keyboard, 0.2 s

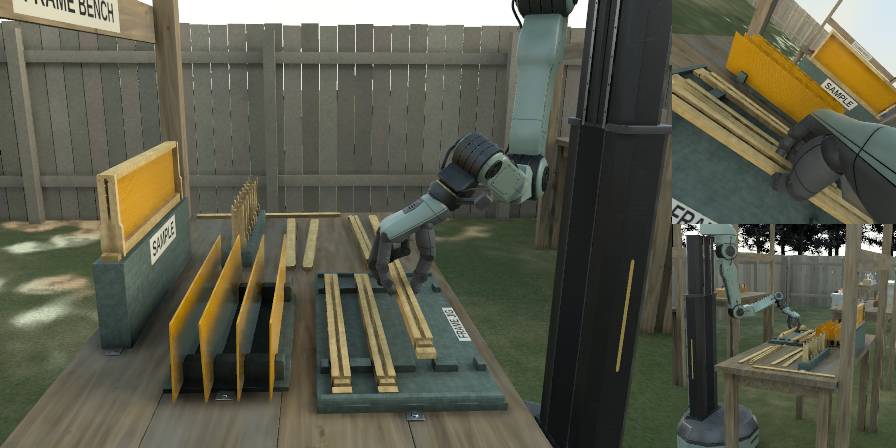R 122 373 992, -2 100 0, -100 -2 -3, 22, tips 20 36 149, 30 76 150, 8 77 149, -14 51 68. Base. Camera 440, 0 26 97, 100 0 0

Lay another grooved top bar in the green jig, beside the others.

> d6 f8 s25 x15
